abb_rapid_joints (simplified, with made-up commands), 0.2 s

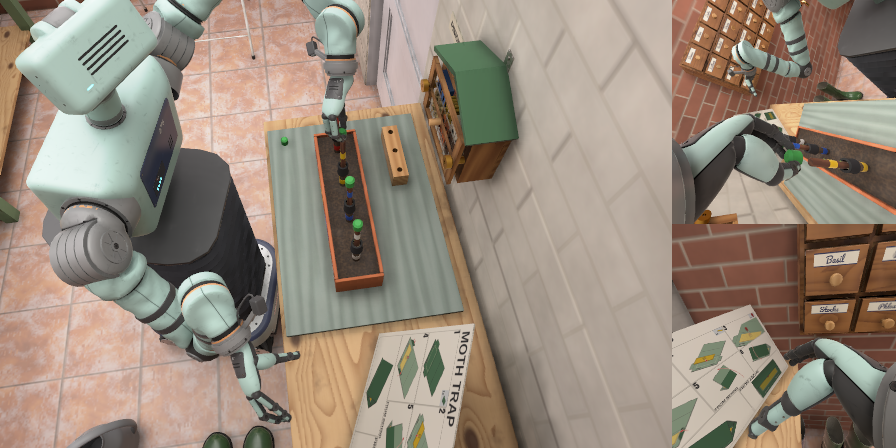R joints 33 16 24 144 52 -164 148, 429 -412 1044, 75 -2 -66, -4 -100 -2, 81, tips 13 -10 103, 18 89 104, 3 90 105. L joints 129 70 -108 108 -46 51 97, 470 90 1087, 26 -8 -96, 23 97 -2, 14, tips 14 -28 103, 20 -55 105, 5 -54 105. Torso joints 216. Base. Camera 531 -505 1857, -6 44 -90, 99 10 -2
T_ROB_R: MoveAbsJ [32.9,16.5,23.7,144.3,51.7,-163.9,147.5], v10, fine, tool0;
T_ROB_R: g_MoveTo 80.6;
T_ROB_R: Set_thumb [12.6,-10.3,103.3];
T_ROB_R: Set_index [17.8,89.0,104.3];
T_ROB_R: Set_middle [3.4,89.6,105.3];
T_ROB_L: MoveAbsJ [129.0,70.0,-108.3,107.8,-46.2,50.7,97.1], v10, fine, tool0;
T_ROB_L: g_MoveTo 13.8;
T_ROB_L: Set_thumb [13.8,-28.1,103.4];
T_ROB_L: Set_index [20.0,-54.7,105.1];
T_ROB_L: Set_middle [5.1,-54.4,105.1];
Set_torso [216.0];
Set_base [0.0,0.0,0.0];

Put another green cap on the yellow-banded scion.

T_ROB_R: MoveAbsJ [32.9,16.4,23.8,144.4,51.7,-164.0,147.5], v10, fine, tool0;
T_ROB_L: MoveAbsJ [126.6,69.6,-107.9,108.1,-45.8,49.8,95.2], v80, fine, tool0;
T_ROB_L: g_MoveTo 0.1;
T_ROB_L: Set_thumb [14.5,-32.4,102.3];
T_ROB_L: Set_index [19.2,-52.3,104.8];
T_ROB_L: Set_middle [5.0,-51.2,104.6];
Set_base [0.0,-0.2,0.0];
